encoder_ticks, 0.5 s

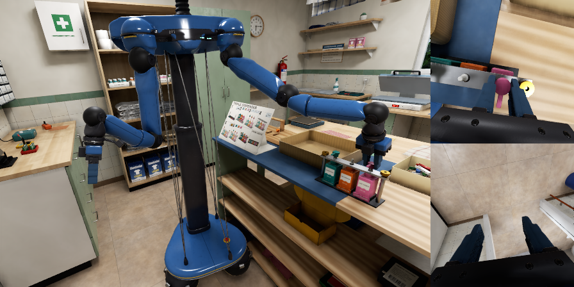R joints 46 -3 134 0 -112 34, 327 -471 181, 22 -23 -95, 96 20 18, 69. L joints 23 55 35 -19 -87 -101, 653 535 155, -7 33 -94, 98 20 0, 26. Torso joints 796. Base. Camera 1126 -267 555, -88 31 -36, 35 93 -5
2572,2014,3569,2047,775,2432,69,2306,2674,2452,1827,1062,900,26,796,0,0,2048

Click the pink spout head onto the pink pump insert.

2572,2014,3568,2047,776,2432,69,2306,2681,2437,1827,1069,902,40,796,0,0,2048
